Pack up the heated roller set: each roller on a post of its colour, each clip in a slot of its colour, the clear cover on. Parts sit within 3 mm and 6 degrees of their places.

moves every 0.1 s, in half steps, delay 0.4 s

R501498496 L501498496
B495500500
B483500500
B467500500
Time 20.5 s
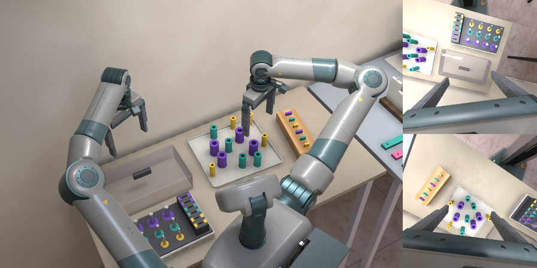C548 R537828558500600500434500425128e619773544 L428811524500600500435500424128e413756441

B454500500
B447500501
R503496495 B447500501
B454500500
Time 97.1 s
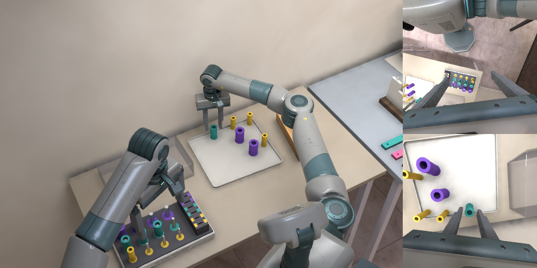C548 R497876597500600499401500485043e569810552 L463770424500600500435500424128e428734353

hold
R501498498502500501460
R501498498502500501460
R501496496500500500462
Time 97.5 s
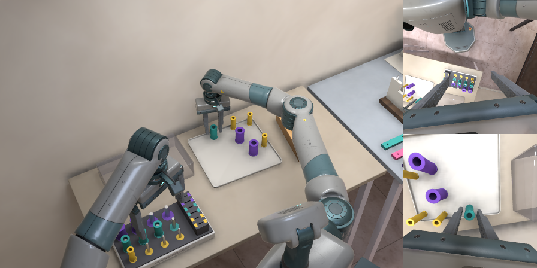C548 R497879597500600500401500485043e569811552 L463770424500600500435500424128e428734353

hold
R501482496
R501456498
R501420498
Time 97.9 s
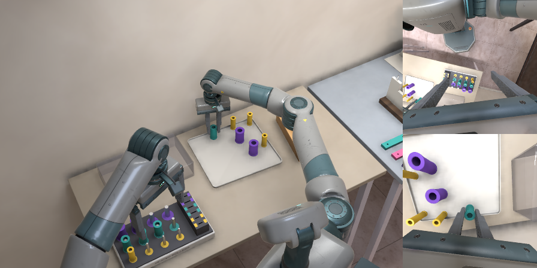C548 R497879597500600500401500485028e570811552 L463770424500600500435500424128e428734353

R499390496
R495380478
R485388448e493444494
R475414415
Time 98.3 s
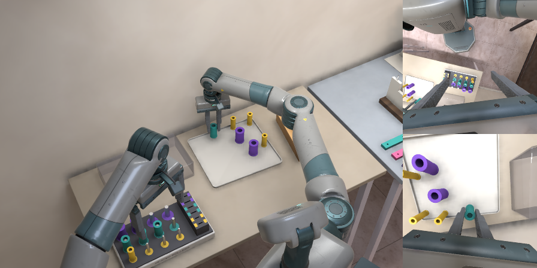C548 R497873598500600500401499485028e570808552 L463770424500600500435500424128e428734353

R465442389
R460468376
R458484369
R459494365
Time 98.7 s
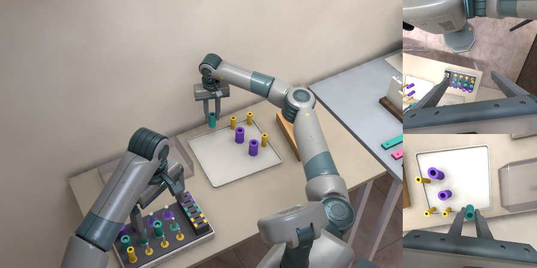C548 R495855591499600500401500485028e570799551 L463770424500600500435500424128e428734353

R459498365
R459500363
R457500365e460492494
R457500363
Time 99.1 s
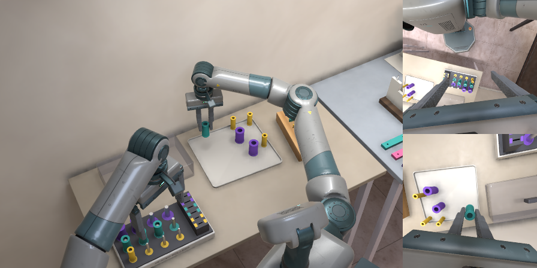C548 R488851570500600501401500485028e570797551 L463770424500600500435500424128e428734353

R457500365
R457500365
R457500365
R459498365
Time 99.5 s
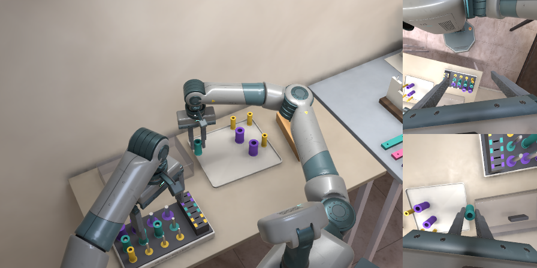C548 R481851547500600501401500485028e565796550 L463770424500600500435500424128e428734353

R459498365e422484475
R460498368
R460498370
R462498376
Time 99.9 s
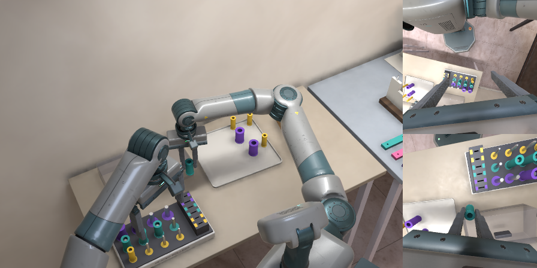C548 R473851524500600500401500485028e554795548 L463770424500600500435500424128e428734353

R465500388
R471502404
R478504420
R484508442
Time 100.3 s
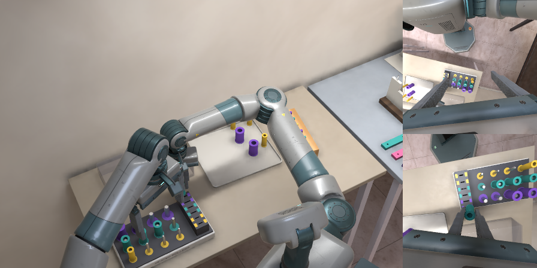C548 R466851502500600500401500485028e540792543 L463770424500600500435500424128e428734353

R492512467
R498512485
hold
hold
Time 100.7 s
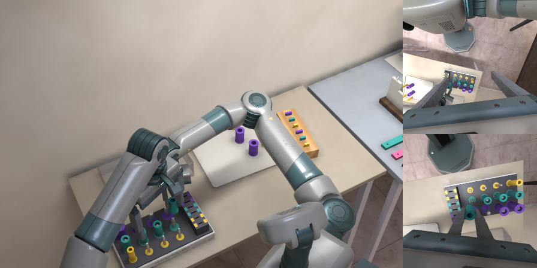C548 R461852488500600500401500485028e530791537 L463770423500600500435500424128e428734353

hold
hold
hold
R502500501
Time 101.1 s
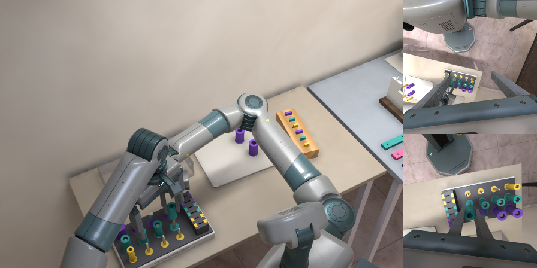C548 R461854486500600500401500485028e528792537 L463770423500600500435500424128e428734353

R503500503
hold
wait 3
R502514499
R501534496
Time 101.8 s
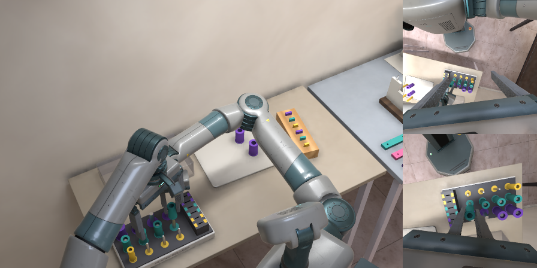C548 R461854486500600500401500485028e529792537 L463770423500600500435500424128e428734353

R503558497e495530503
R501572498
R502570501
R502558499
R502534499
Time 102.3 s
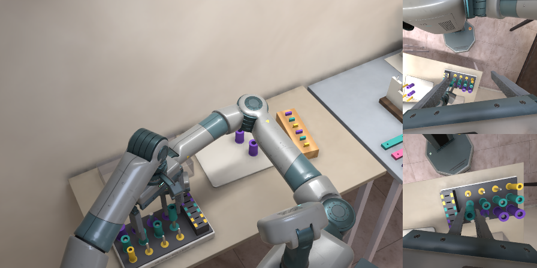C548 R461859486500600500401500485028e528795537 L463770423500600500435500424128e428734353

R502518499502500501514
hold
hold
hold
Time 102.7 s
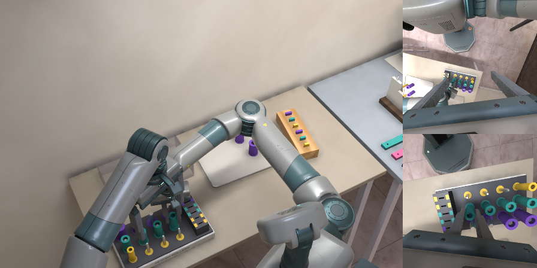C548 R461870486500600500401500485028e528801538 L463770424500600500435500424128e428734353

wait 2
R502456499
R505418503
R526408527
R551430557
